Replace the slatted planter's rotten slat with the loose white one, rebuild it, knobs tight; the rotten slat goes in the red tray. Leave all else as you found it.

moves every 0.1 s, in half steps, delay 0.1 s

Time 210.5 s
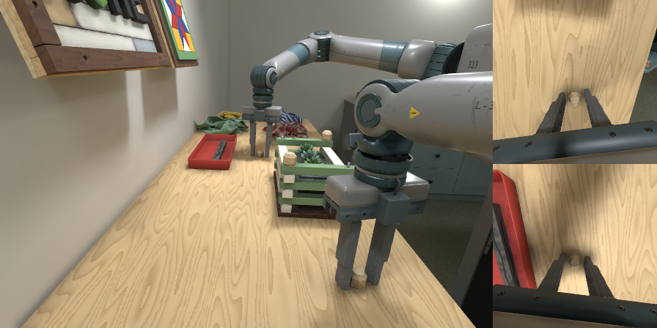C521 R513581485500600500596500472040e571486541 L543581336500600500598500522040e582501262

hold
R503500501500500500460 L500498500500500500460
hold
R502498499
L503498501
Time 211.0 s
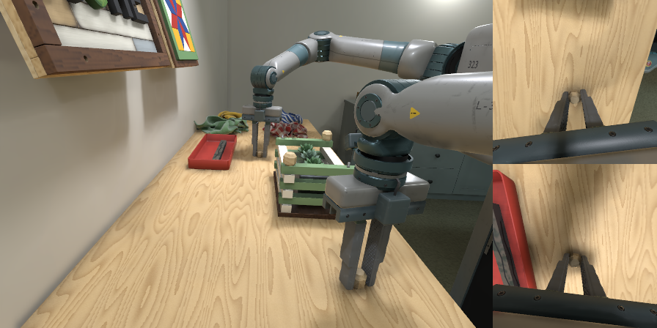C521 R513581485500600500596500472025e571486542 L543581336500600500598500522025e582501262

R502492499 L503494501
R503466501 L503466501
R502434499498494501500e509466501 L503434501500496500500
R503404497500462500500 L503404503500466500500e502454499
R504388492500424500500 L505390509500432500500e499448503
R505386484500394500500 L507386521500404500500e489444512
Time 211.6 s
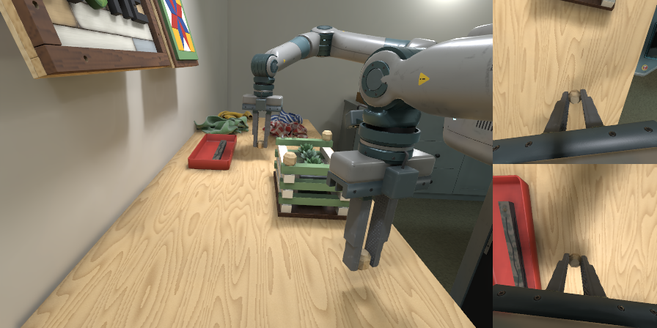C521 R513569485499600500599501484025e573481542 L543570336500600500595500532025e583497261

R509394474500382500500 L508392533500392500500e478442524
R513408462500378500500 L511404549499386498500
R517422453502378499500 L516418564499382498500
R518438442502380499500 L519438580502382499500e452436555
R519452433500382500500 L521454590500386500500e445438565
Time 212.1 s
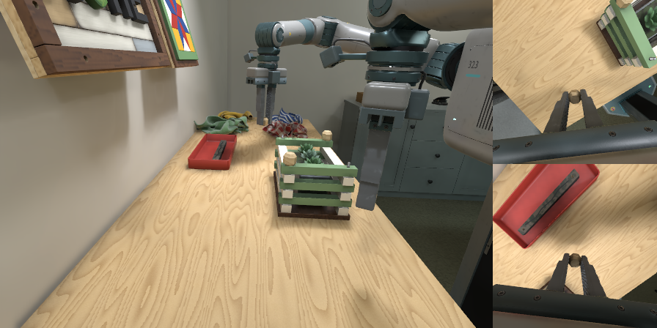C521 R515549478499600500575501566025e574473541 L545548346500600500541500591025e578484266

R523468420499384498500 L523470602500394500500e438440578
R528480408499386498500 L526482611502404499500
R531490396500394500500e455496443 L528492617502414499500
R532498387500402500500e453496435 L528500617502420499500
R533504389500402500500e452502433 L527504613502414499500
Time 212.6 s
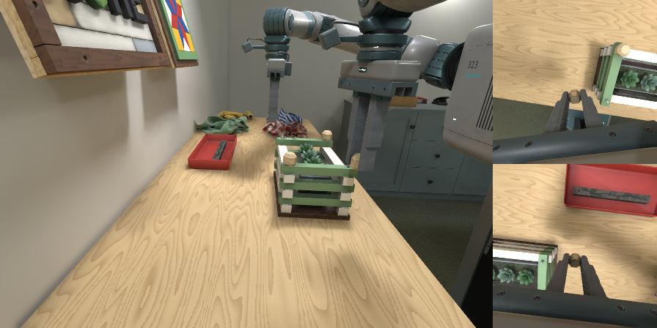C521 R520543459500600500501500600025e567471532 L550543369500600499468501595025e565472283

R531510398500396500500e453512435 L525508607503406501500e453454605
R523512426498400501500e464518452 L519512580503408501500e469458583
R516512455498414501500 L513514550500420500500e482470556
R508508479498444501500 L507510523502446499500
hold
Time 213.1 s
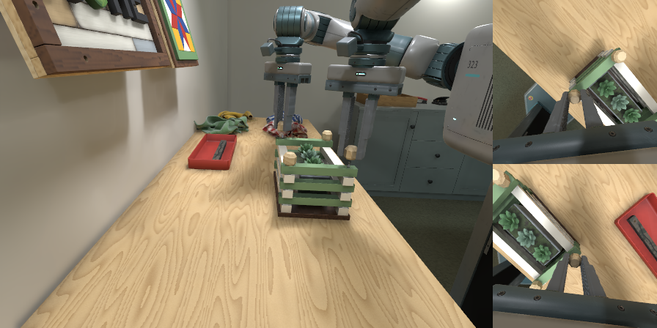C521 R525546442500600500436500576025e559472520 L553546387500600499418500557025e555462303

R503500497500490500500
hold
hold
hold
R501502502 L502500499
R500504500 L502504499
